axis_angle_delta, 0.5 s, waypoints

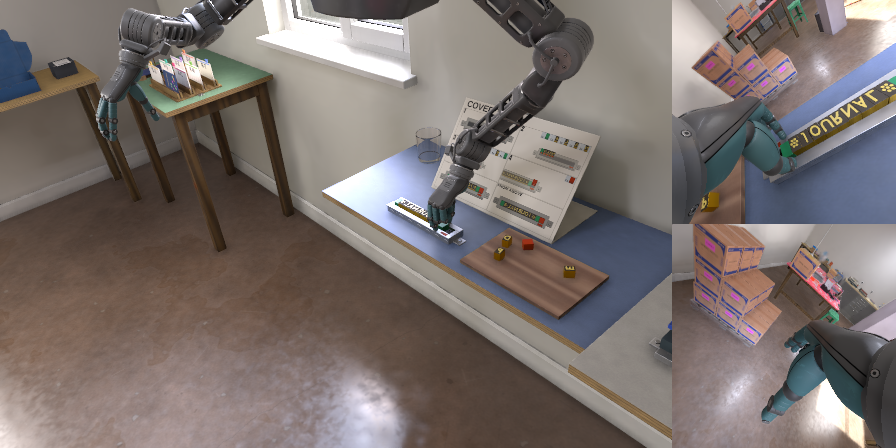R 583 -254 430, 0 0 -100, 100 0 0, 96, tips 15 -12 123, 21 106 124, 4 106 125, -13 107 122. L 58 239 26, 0 0 -100, -99 16 0, 21, tips 15 -22 124, 15 -72 126, 7 -44 71, -10 -41 63. Base. Camera 1063 957 891, -54 -63 -56, -68 72 -14

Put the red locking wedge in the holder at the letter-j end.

right position: 0.0 0.0 0.0
left position: -1.3 4.3 3.0; rotation: 0.00 0.00 -1.00 9.1; gripper: 1.9; thumb: 0.0 0.0 0.0; index: 0.0 0.2 0.0; middle: 0.0 0.1 0.2; ring: 0.0 0.0 0.3
